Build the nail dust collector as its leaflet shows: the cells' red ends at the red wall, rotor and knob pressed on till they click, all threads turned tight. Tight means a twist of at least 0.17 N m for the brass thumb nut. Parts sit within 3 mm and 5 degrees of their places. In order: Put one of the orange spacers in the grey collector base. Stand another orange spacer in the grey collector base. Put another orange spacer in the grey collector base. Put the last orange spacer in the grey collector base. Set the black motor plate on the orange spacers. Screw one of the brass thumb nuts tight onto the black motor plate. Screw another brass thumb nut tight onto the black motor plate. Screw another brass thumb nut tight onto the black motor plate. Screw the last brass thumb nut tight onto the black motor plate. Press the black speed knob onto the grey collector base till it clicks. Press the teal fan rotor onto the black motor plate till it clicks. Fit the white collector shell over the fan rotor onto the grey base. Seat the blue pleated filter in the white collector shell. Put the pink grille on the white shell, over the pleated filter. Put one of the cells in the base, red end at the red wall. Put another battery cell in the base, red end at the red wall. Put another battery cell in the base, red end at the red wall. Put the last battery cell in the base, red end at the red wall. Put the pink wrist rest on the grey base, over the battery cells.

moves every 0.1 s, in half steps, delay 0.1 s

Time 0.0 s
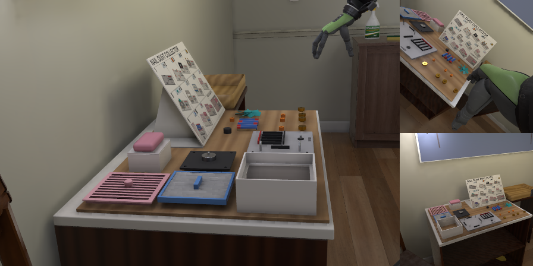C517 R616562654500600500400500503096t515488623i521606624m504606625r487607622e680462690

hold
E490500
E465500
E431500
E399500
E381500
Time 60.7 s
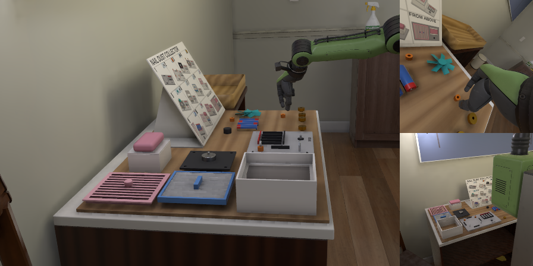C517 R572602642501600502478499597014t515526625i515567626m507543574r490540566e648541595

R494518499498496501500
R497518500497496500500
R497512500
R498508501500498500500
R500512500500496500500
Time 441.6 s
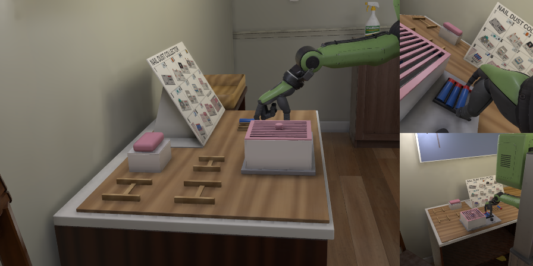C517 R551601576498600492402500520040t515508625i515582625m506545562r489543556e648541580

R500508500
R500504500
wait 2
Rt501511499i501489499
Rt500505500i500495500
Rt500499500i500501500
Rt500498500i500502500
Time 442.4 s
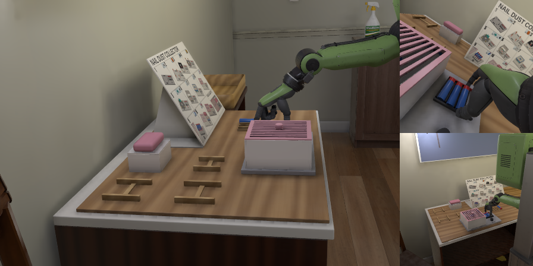C517 R551603576498600492402500520041t515508624i515583625m506545562r489543556e648541580

Rt500497500i500503500
Rt500496500i500504500
Rt500493500i500508500m500499504r500499503
Rt500496500i500507500m500498507r500499505
Rm500499508r501499505
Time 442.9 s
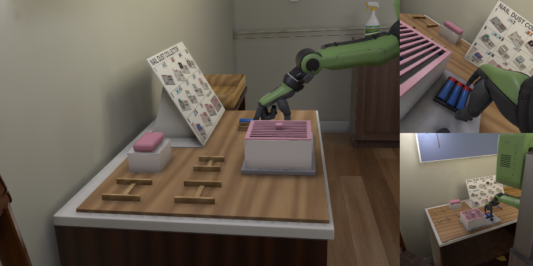C517 R551603576498600492402500520049t515503625i515589625m506545563r489542557e648541580

Rm500500506r501499506
Rm500500504r500499505
R500488500m500500503r500499504
R500470500500502500500
R496466519504502499500
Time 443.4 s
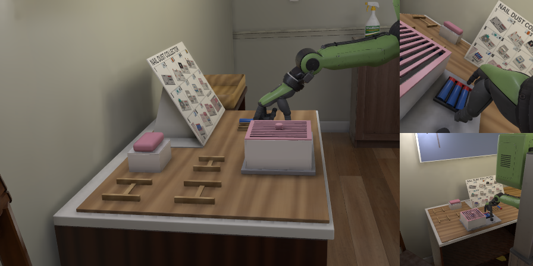C517 R551602576498600492402500520053t515501625i515593625m506543573r490540565e648541580

R491476547511500498500
R483490572517498496500
R480500585518500495500
R477504592518500495500
R478506594519500497500
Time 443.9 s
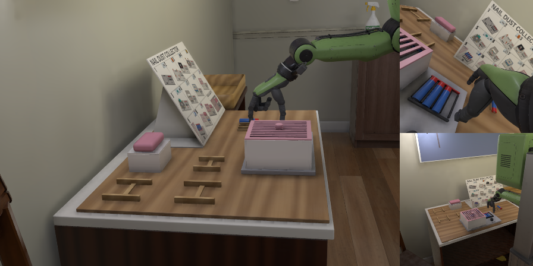C517 R548597590500600502402500520053t515501625i515593625m506543574r490540566e645540590

R478506594519500497500
R481506594519500497500
R481506590518500498500
R483506586517502496500
R485504575515502497500
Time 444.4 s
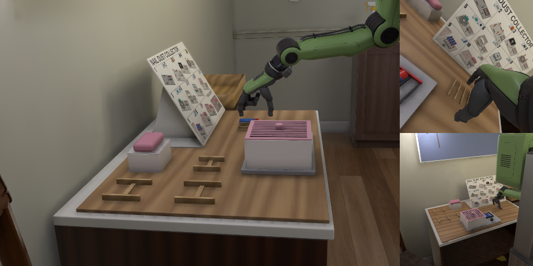C517 R543599615504598519402500520053t515501625i515593625m506543574r490540566e637537602

R488502561511500498500
R494502545509500499500
R495500532506500498500
R498500518
hold
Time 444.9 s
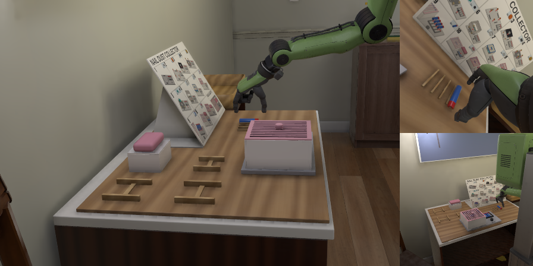C517 R540600629506596527402500521053t515501625i515593625m506543574r490540566e632534608

hold
hold
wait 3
R498504494498500501500
R498510489
R497514488497500499500
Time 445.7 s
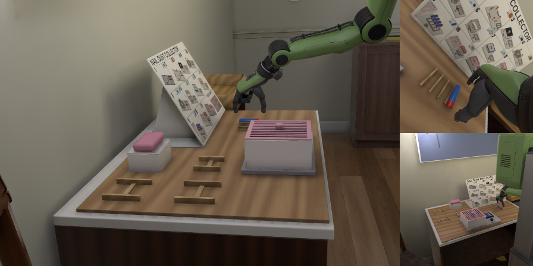C517 R540601630506596527402500521053t515501625i515593625m506543574r490540566e632534608

R496514491497500499500
R497514492
R498516494498500501500
R498514497498500501500
R499510498
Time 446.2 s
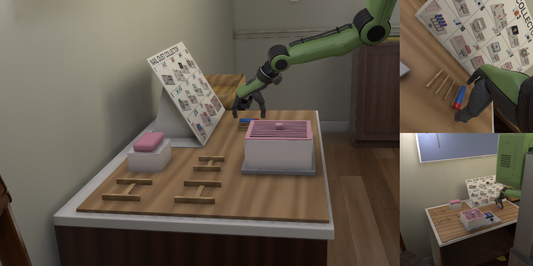C517 R539605627506597525402500521053t515501625i515593625m506543574r490540566e630535605

R500512500
R502514499498500501500
R502510499
hold
hold
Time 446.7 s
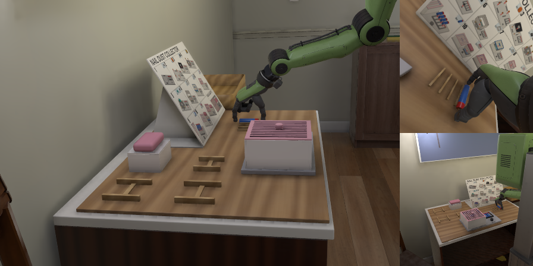C517 R539607627505597524402500521053t515501625i515593625m506543574r490540566e629535605

hold
Rt500504500i500495500
hold
Rt500504500i500495500
Rt500504500i500495500
Rt500504500i500495500
Rt500504500i500495500
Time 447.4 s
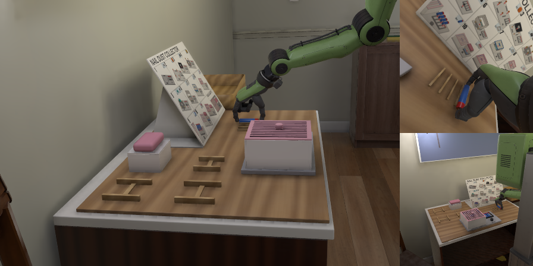C517 R539607627505597524402500521045t515505625i515587625m506543574r490540566e629535605

Rt500504500i500495500
Rt500501500i500498500
Rt500505500i500494500m500500499r500500499
Rt501510500i501490500m500500497r500500497
Rt501511499i501489499
Rt501512499i501488499m500500497r500500497
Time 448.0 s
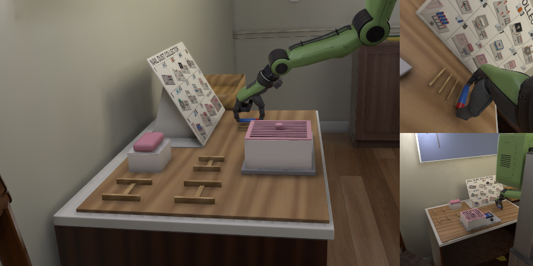C517 R539607627505597524402500521040t515508625i515583626m506543573r490540565e629535605

Rm500500497r500500497
Rm500500497
Rt500512500m500500497r500500497
R500488500
R500468500502502499500m500500497r500501497
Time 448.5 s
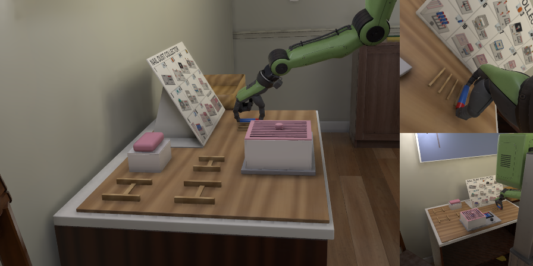C517 R539607627505597524402500521040t515508624i515582625m507543568r490540560e629535605

R501460494507496496500
R502466482512482489500m500500497r500501498
R504478471518468481500
R506486462521460474500
R505490461521456474500m500501499r500501499
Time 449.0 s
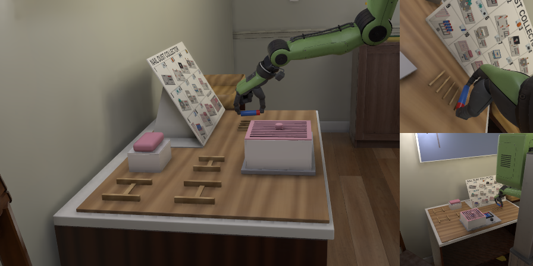C517 R540600625509594533401506509040t515508625i515582625m507543564r490541557e631535605

R505492461520456472500
R507494460519454471500
R507496460517454472500
R506496462514454471500
R506494462514454471500
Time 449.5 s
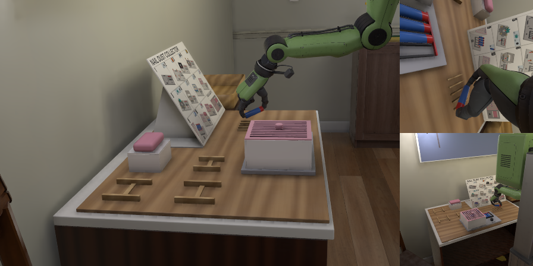C517 R542597615513583554410532472040t515508625i515582625m507544563r490542556e628538597

R507494464513452472500
R508494466510452472500
R509494467510452472500
R509492467507452471500
R511492469507450471500
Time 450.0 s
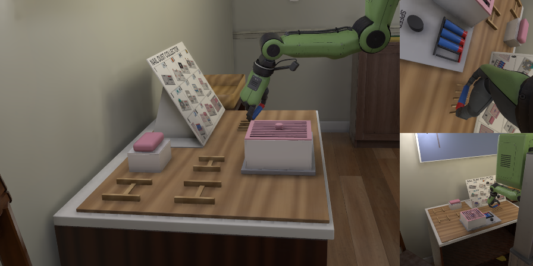C517 R544595607507574567440557444040t515508625i515582625m507544563r490542556e624539590

R509492470506450472500
R510494472504450473500
R509492474501452473500
R509492474501452473500
R511492476499450474500
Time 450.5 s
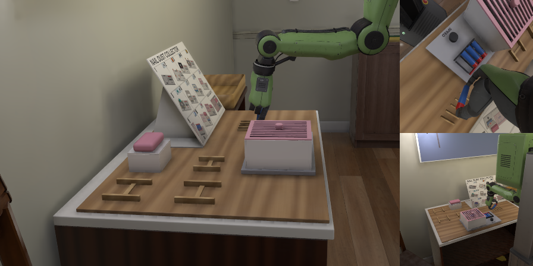C517 R546593599493571571486569429040t515508625i515582625m507544563r490542556e621540583

R512494478497450473500
R512494478497450473500
R512498478495450474500
R511504476492450474500
R511506476491450475500
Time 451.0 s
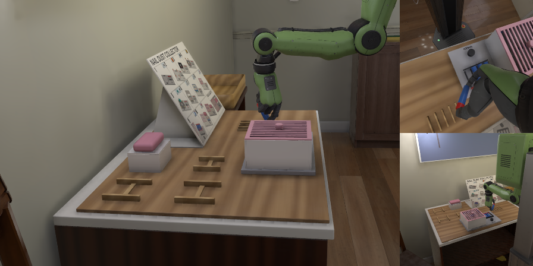C517 R548592593479576562535565433040t515508625i515582625m507544563r490542556e617539579

R512508478489450476500
R512508478489450476500
R510508479486452476500
R508508480484454477500
R508508480484456477500
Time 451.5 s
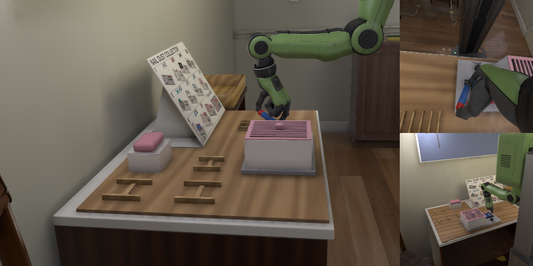C517 R551595586473587542575546452040t515508625i515582625m507544563r490542556e613538576

R508506483485460481500
R508506487487468484500
R506504491491476489500
R503502493493484493500
R501502494495490496500
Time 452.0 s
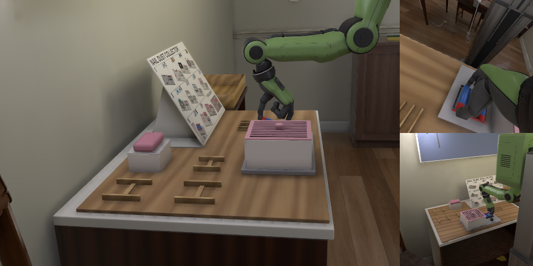C517 R553597582477595522593528476040t515508625i515582625m507544563r490542556e610537574

hold
R500500500500500500500
hold
hold
hold
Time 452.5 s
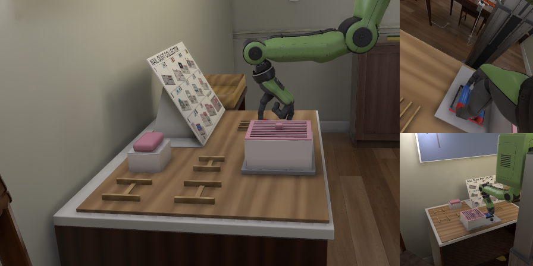C517 R553597581478596519594526479040t515508625i515582625m507544563r490542556e609537574

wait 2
R498502501500500493500
R498502501501500487500
R496504501501502487500
R497504499501502490500
R498504501501502490500
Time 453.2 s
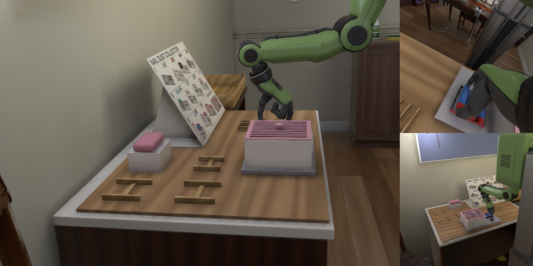C517 R553598581484597520596520479040t515508625i515582625m507544563r490542556e605536574

R498504501499502488500
R494506502500502478500
R493506500499500469500
R493506500497498478500
R498506501497496492500
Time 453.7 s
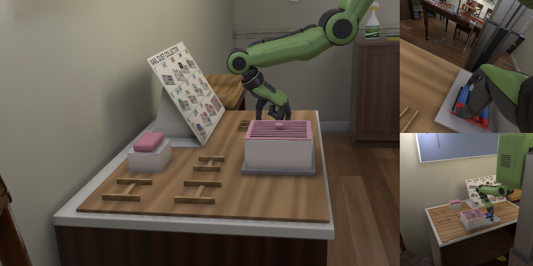C517 R553599582501598520597504478040t515508625i515582625m507544563r490542556e594530574

R503502501
hold
hold
hold
hold
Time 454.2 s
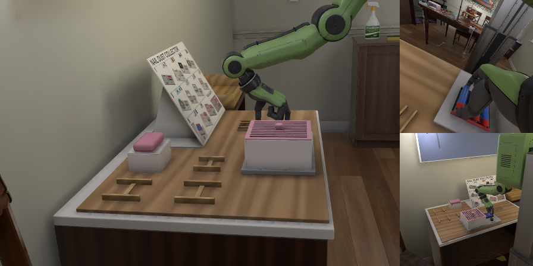C517 R553600582504598519598500479040t515508625i515582625m507544563r490542556e591528574

hold
R500502500
R500504500
R499506498
R500506500
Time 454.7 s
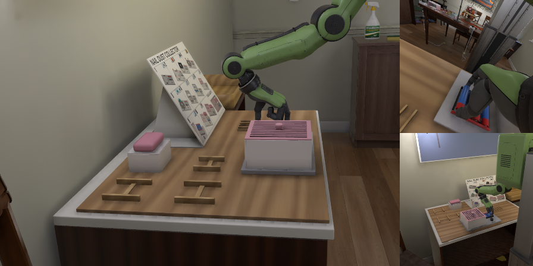C517 R552600582504598519598500479040t515508625i515582625m507544563r490542556e591528574

R500508500
R500510500
R502510499
hold
hold
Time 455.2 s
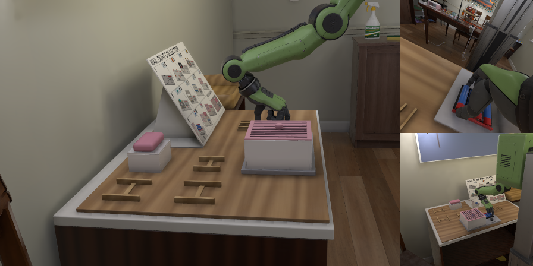C517 R552603582504598518598500479040t515508625i515582625m507544563r490542556e589527574

Rt501510499i501490499m500501500r500501500
Rt500504500i500496500
Rt500499500i500501500m500499500r500499500
Rt500498500i500502500m500499500r500499500
Rt500497500i500503500
Rt500497500i500504500
Rt500497500i500503500
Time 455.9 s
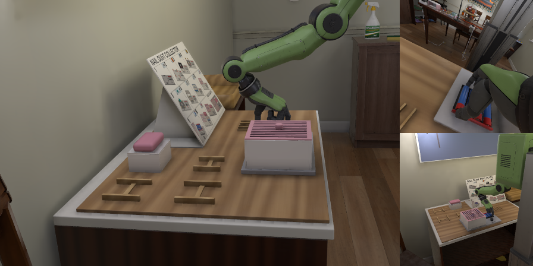C517 R553603581504598518598500479044t515506624i515585625m507544563r490542556e589527574

hold
hold
R497490499500500493500
R497478499502504484500
R489470498507510486500t500501500i500502500m500500502r500500502
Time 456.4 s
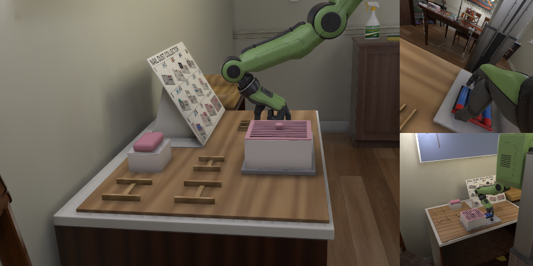C517 R552602581507598518598497479048t515503624i515587625m507544563r490542556e588526574

R483468497516518492500m500499506r500499505
R478472493523526506500m500499508r500499506
R476480489528532517500m500499507r500499506
R478486488528536527500m500500505r500499505
R479484490525536531500
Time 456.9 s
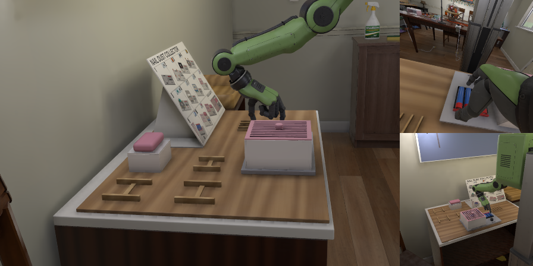C517 R547595580510594534591505458047t515504624i515589625m507543572r490541563e583522572

R486482490521536532500m500501502r500500502
R489476491519536533500
R494472492518538534500
R498466494515538533500
R501460494512540533500
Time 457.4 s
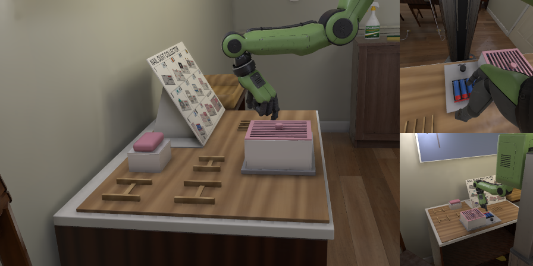C517 R544588579497587549565539435048t515504624i515589625m507544574r490540566e595531571

R502456496509540532500
R503452498508540533500
R506448498505542533500
R509442499504542531500
R510440501501542531500
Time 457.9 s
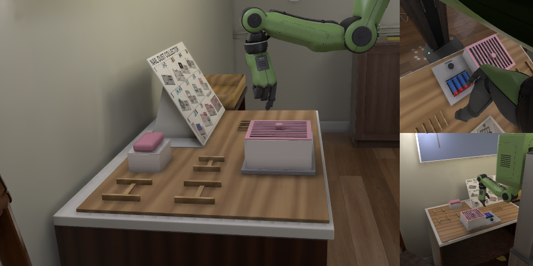C517 R545575578492581558522558422048t515504624i515589625m507544574r490540566e608537570

R511438502499544532500
R512438504497544531500
R512436507497542531500
R513434508494542531500
R516432509492542532500
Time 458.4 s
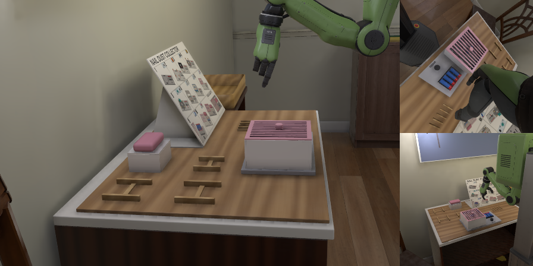C517 R547560578492580559478557421048t515504624i515589625m507544574r490540566e616539572

R516434509491542530500
R514436510490538528500
R514442510491534526500
R511454509490528521500
R508464509492522517500
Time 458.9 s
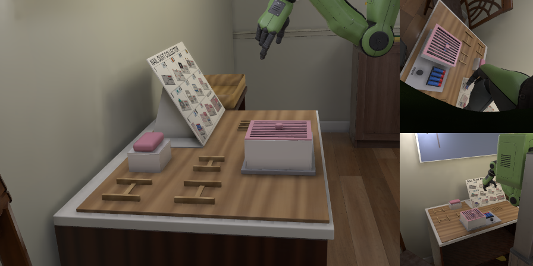C517 R552542580490583555435537433048t515504624i515589625m507544574r490540566e621540575

R506478506497512509500
R502492503499504503500
hold
R500500500500500500500
R500500500
hold
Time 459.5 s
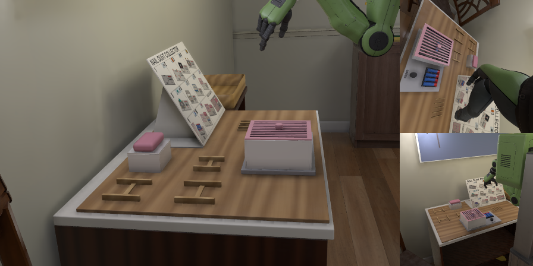C517 R553538581489584554428531438048t515504624i515589625m507544574r490540566e622540578

B500500505
B500500517
B500500533
R498500497 B500500548
B500500559
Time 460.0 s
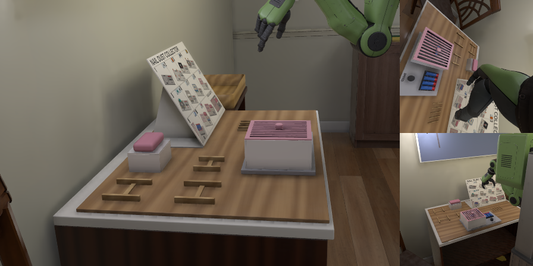C517 R550538575486584553432531433048t515504624i515589625m507544574r490540566e620540576

B500500568
B500500573
B500500575
R499500498 B500500574
B500500570
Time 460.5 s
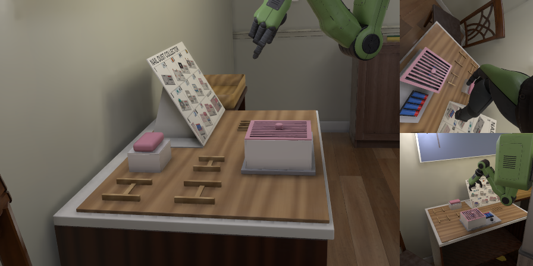C517 R541538546473584547451531418048t515504624i515589625m507544574r490540566e609540565

B500500562
R502500500 B500500551
B500500538
R502500502 B500500524
hold
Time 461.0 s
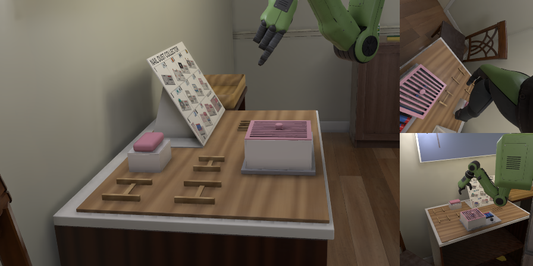C517 R540538523464584541468531410048t515504624i515589625m507544574r490540566e603540555

R500500502
hold
hold
hold
hold
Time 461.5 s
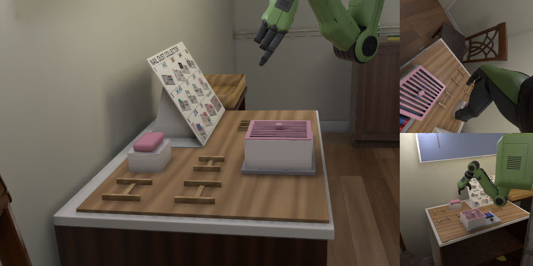C517 R541538523464584541468531410048t515504624i515589625m507544574r490540566e602540554

R500504500
R500516500e500516500
R500532500e498534500
R500546500e500544500
R500554500e508546503
R500552500e506544504
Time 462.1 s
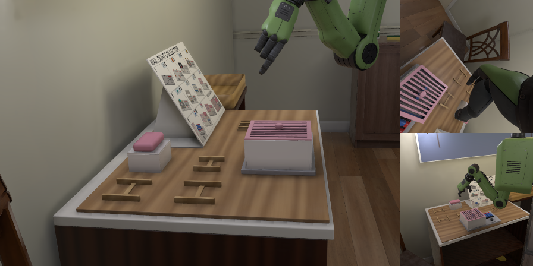C517 R541543523464584541468531410048t515504624i515589625m507544574r490540566e603546554

R500544500e500542500
R500540500e498542498
R500542500e500542500
R500542500e500542500
R500540500e498542498
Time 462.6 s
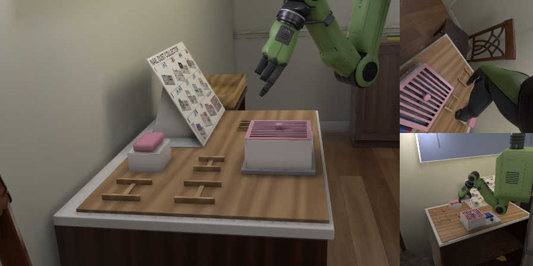C517 R541557523464584541468531410048t515504624i515589625m507544574r490540566e604558555

R500530500e492540495
R500516498e489528493
hold
hold
hold
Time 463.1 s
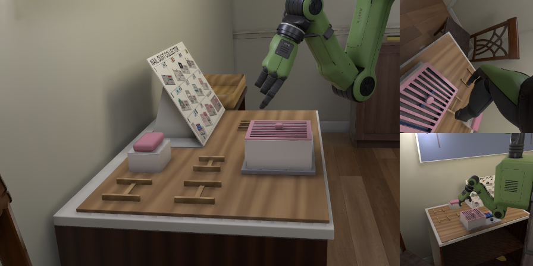C517 R540563523464584541468531410048t515504624i515589625m507544574r490540566e602566554

hold
R490504503498506500500
R476508504496514502500
R462510505494522502500
R454512507492526503500
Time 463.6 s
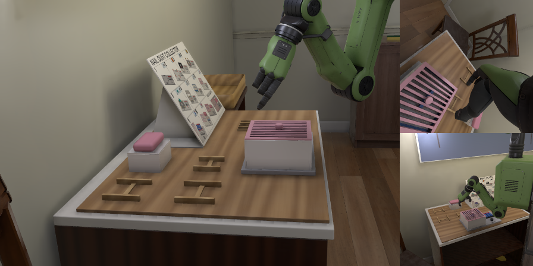C517 R538564523465584542464529411048t515504624i515589625m507544574r490540566e601566555

R445514510490530503500
R441516510490532503500
R439518512488534503500
R437518514488534505500
R437518516488534505500
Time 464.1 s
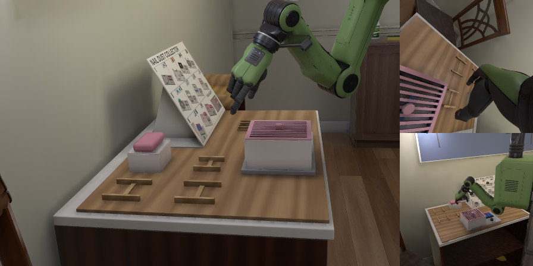C517 R524568526476587543440522423048t515504624i515589625m507544574r490540566e593563561

R437516516486534503500
R437516516486534503500
R437516518486534505500
R439516520486534505500
R439516520486532503500
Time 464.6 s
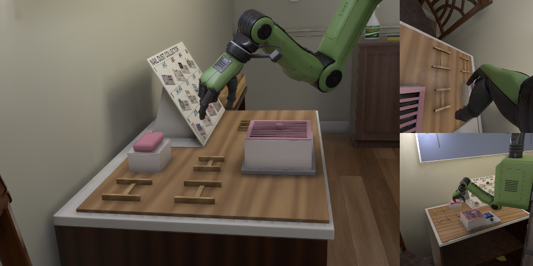C517 R508573530487591538418512444048t515504624i515589625m507544574r490540566e584559565

R439516520486532503500
R437516522484534503500
R439516524484534503500
R440516526484532505500
R442516526484532505500
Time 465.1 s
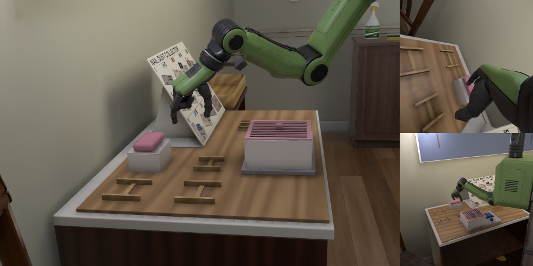C517 R492578535496596528404504471048t515504624i515589625m507544574r490540566e575554567

R442516526484532503500
R442514528484532503500
R444514528484532503500
R448514528484530503500
R452512525484528503500
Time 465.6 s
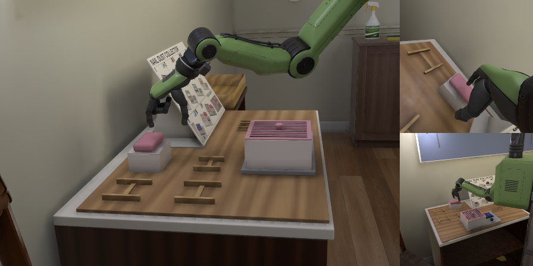C517 R476582541500599515400500500048t515504624i515589625m507544574r490540566e566548566

R459510523488524503500
R469508518490518503500
R479506513492512503500
R489502509496508502500
R494500504498504502500
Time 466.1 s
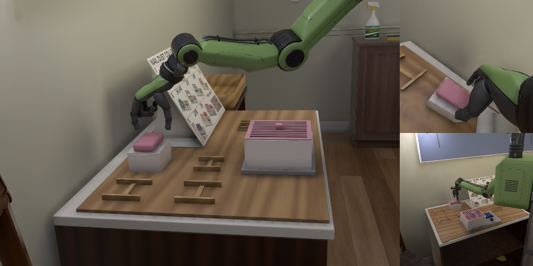C517 R467585546500600504402499520048t515504624i515589625m507544574r490540566e560543565

hold
hold
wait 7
R500498498
hold
hold
